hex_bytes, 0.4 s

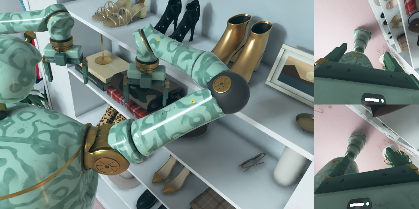R -6 554 720, 0 100 0, 100 0 -4, 110. L -274 546 808, 0 100 0, 100 0 -3, 110. Camera 2071, 3 62 78, 100 -6 0

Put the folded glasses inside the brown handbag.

8048058468008008000007FA800851800800800000
